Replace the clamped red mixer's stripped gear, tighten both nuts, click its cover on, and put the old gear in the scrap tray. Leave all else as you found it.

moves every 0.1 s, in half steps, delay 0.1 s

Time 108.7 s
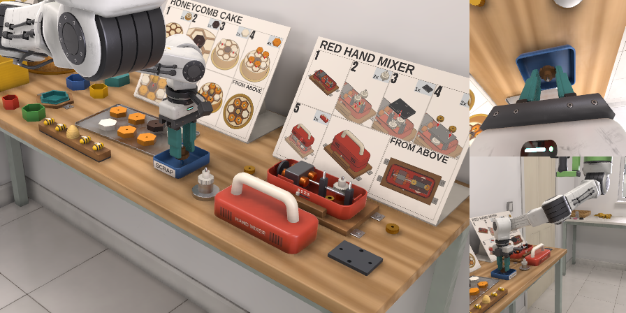C529 R476669573500600500435500424033e410585524

R500456497
R510442480e485472497
R521442456e485480494
R535458430
R542480414
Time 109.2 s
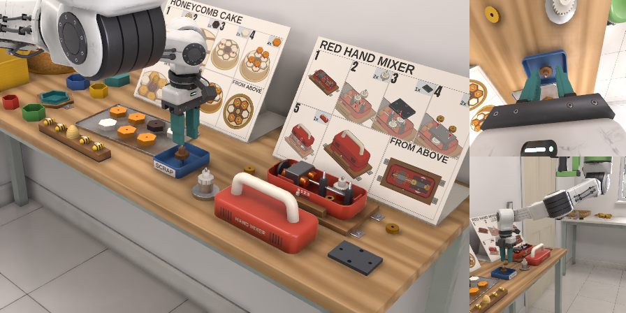C529 R480657564500600500435500424033e407579523

R545492407
R544492413
R535494427
R525496448
R514496472
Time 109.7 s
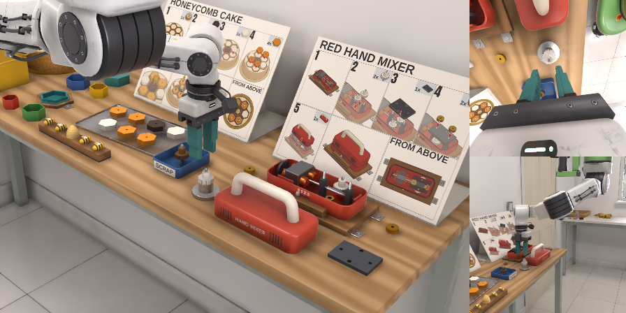C529 R490655544500600500435500424033e408581523

R505498491
hold
R500500500
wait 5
R501520502e502520496
R503540500
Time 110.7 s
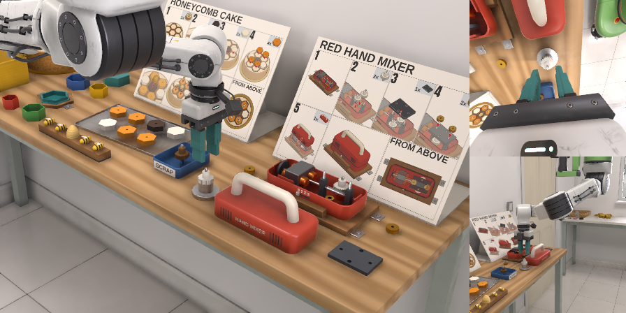C529 R491655543500600500435500424033e408583523

R502544499
R500536500
R500530500
R500526500
R500516500
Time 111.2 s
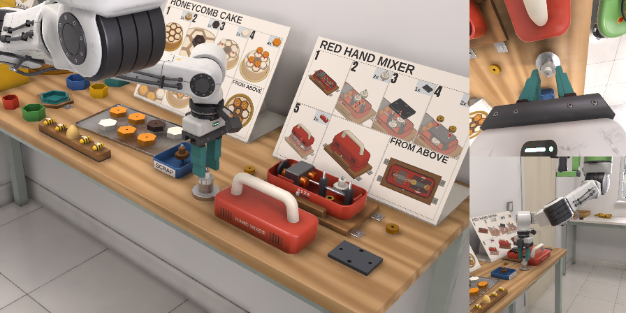C529 R491665543500600500435500424033e410588523

R500504500
hold
R500498500500500500468
hold
hold
hold
